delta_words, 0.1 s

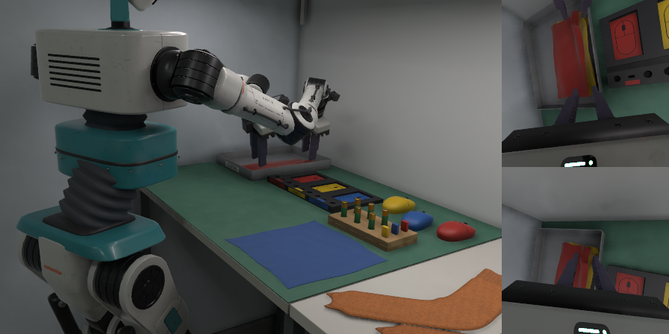R 203 412 1645, 2 87 48, 46 42 -78, 34. L 35 412 1548, 6 91 42, 47 34 -81, 33. Base. Camera 474, 1 27 96, 100 -2 0

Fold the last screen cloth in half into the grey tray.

R right 9 up 21 near 24 tipnear 4 cw 2 tipright 2 open 3 L right 8 up 21 near 18 tipnear 4 cw 2 tipright 2 open 3
